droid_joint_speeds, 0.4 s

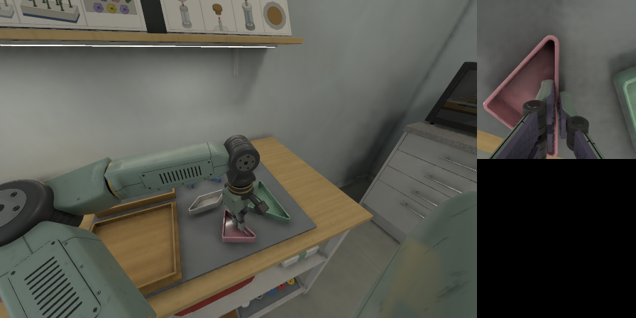R joints -28 106 72 132 66 92 63, 471 -223 37, 0 0 -100, 18 -98 0, 3. Torso joints 575. Base. Camera 229 -50 473, 68 -47 -56, -57 -82 0

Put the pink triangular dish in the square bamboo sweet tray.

[0.00, 0.03, -0.08, -0.04, -0.07, 0.05, 0.01, 1.00, 0.000, 0.000, 0.000, 0.000]
